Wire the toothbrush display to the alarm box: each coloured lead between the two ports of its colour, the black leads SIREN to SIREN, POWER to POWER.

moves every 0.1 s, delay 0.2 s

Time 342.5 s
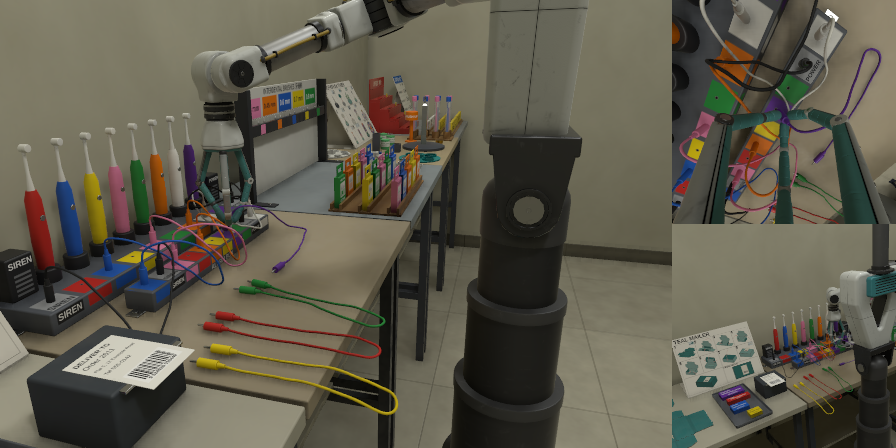C518 R443577505500600500595500470009t500489698i510506699m491506698e525475536

R491500500t500509497i486491494m514492494
R494501499
R499501499t500508498i488493496m512493496
R502503499t500509497i486492495m513493495
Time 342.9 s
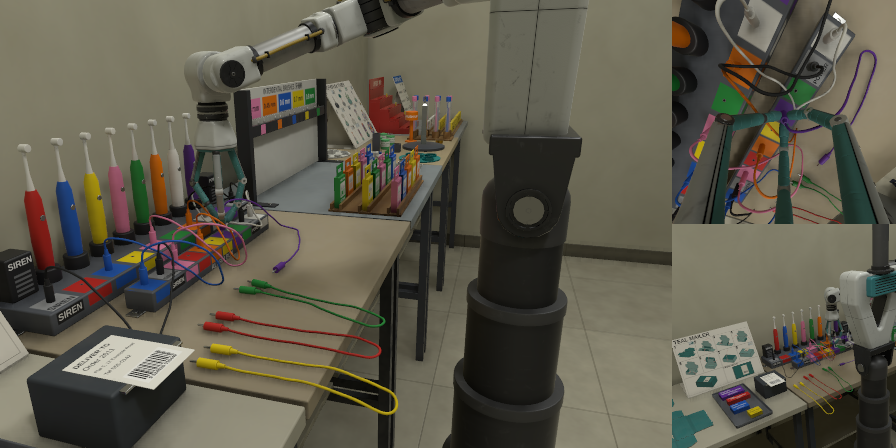C518 R440578506500600500595500470008t500490698i509505698m492505698e522475535

R502504499
R502505499t500510497
R501503499
hold
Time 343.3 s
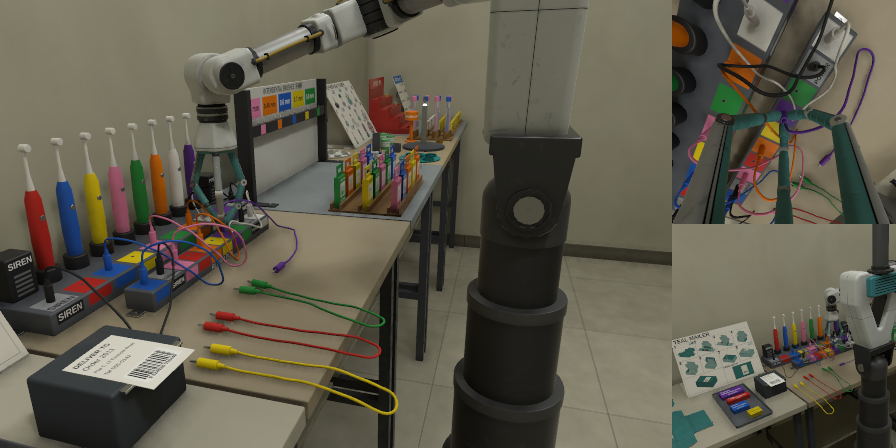C518 R440579506500600500595500470008t500490698i509506698m491505698e522475535

R501503499
hold
hold
R501502499
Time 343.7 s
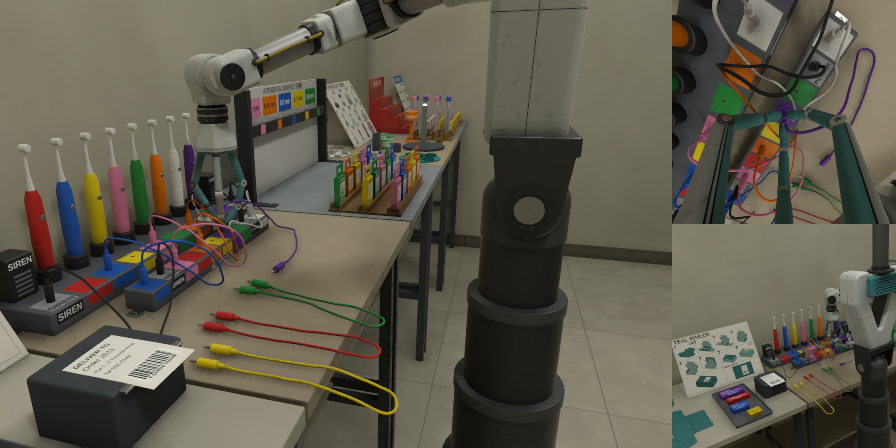C518 R440579506500600500595500470008t500490698i509506698m491505698e522476535

hold
R501500499t500506498i491494497m509495497
R501499499t500499500i499499500m501500500
Rt500494501i504502501m495503501
R500499500t500494501i505503501m494503501
Ri505502501m495503501
R500496499i502501500m498501500
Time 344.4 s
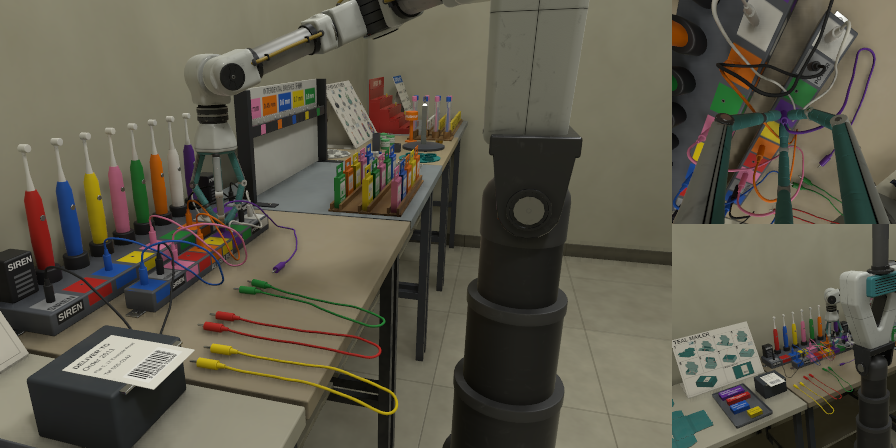C518 R440579506500600500595500470017t500485699i513508699m487507699e522476535

R500492499
R501488499m501500500
R501487499
R501489498
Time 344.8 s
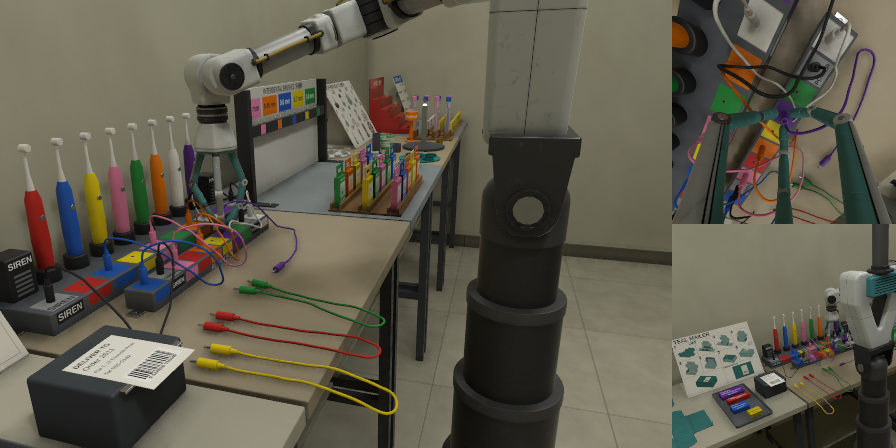C518 R440578506500600500595500470021t500483699i515508699m485508699e523475535

R500493498
hold
hold
Rt500502500i498499500m502499500
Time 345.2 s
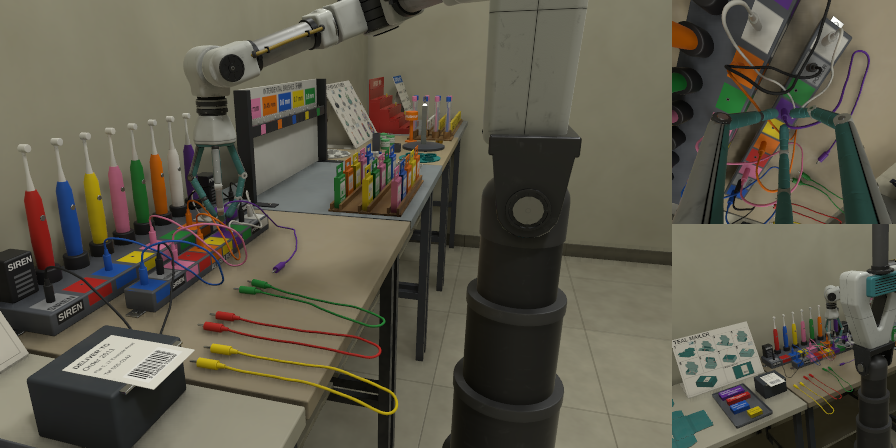C518 R440575506500600500595500470020t500483699i514508699m486508699e523474535

Rt500505500i496498500m504498500
Rm504498500
Rt500505500i496498500m504498500
Rt500505500i496498500m504498500
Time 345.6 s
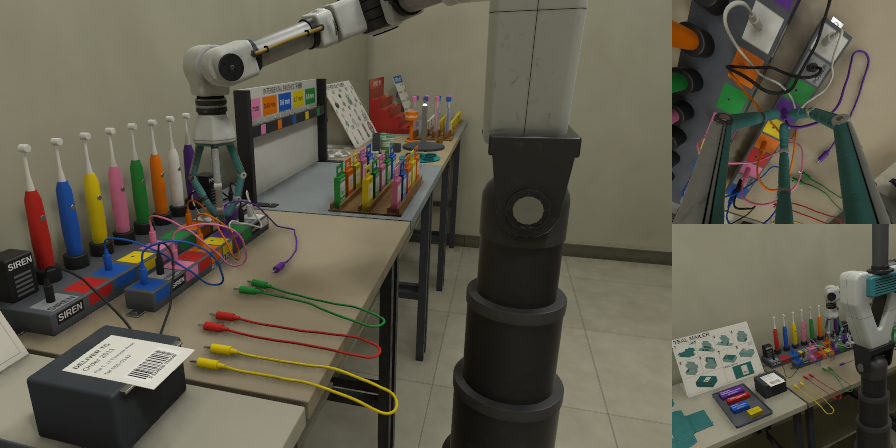C518 R440575506500600500595500470012t500488699i511506699m490506699e523474535

Rt500505500i496498500m504498500
Rt500505500i496498500m504497500
Rt500505500i501500500m499500500
Rt500502499i496497498m504497498
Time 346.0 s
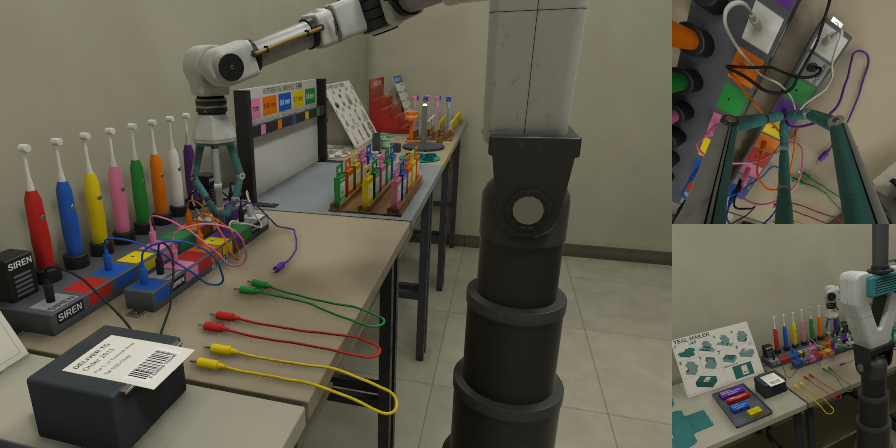C518 R440575506500600500595500470004t500494700i508505700m492505700e523474535

R501499499t500505497i490494496m510494496
Rt500509495i485491493m516492493
Rt500510496i485492494m515492494
hold
